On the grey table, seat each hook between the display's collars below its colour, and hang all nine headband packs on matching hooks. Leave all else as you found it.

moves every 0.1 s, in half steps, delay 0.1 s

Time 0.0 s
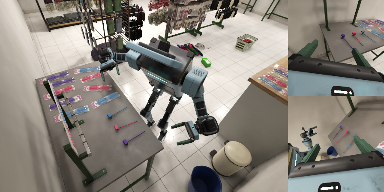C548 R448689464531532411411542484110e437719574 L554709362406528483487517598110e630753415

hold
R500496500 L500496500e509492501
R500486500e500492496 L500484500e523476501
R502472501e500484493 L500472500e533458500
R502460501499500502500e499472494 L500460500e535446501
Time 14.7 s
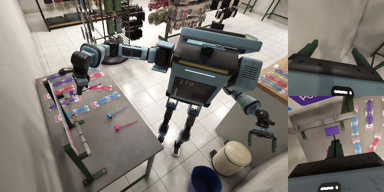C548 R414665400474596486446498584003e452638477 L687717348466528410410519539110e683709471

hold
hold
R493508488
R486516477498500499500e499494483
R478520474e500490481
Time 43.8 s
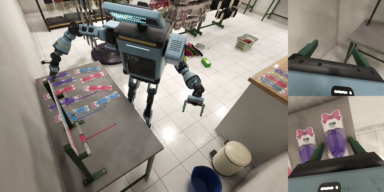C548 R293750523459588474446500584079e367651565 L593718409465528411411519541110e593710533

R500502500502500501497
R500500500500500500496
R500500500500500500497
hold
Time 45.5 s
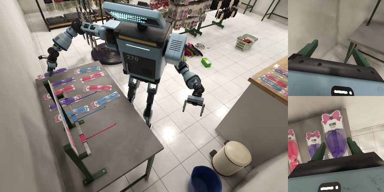C548 R293736523459587475446499584068e370649573 L593717409465528411411519541110e593710533

R500494500
hold
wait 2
B498504500
B495511500
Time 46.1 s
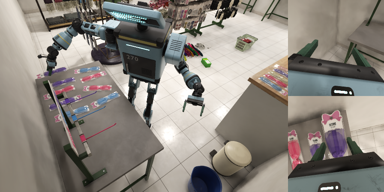C548 R293734523459587474446499584068e371648575 L593717409465528411411519541110e593710533

B491519500
B487525501
B485530501
B484532501
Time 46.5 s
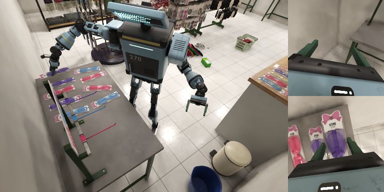C548 R301735524459587474446499584068e379648575 L601717410465528411411520541110e601710534

B484532501
B485529501
B487526500
B490521500
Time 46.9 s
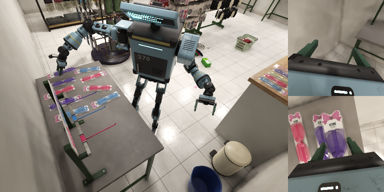C548 R316734525459587474446499584068e394648577 L617717412465528411411519541110e616709536

B493513500
B497505500
hold
hold
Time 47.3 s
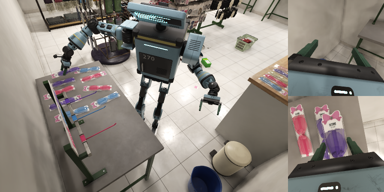C548 R324734526459587474446499584068e401648578 L625718413465528411411519541110e623709537

hold
hold
hold
hold
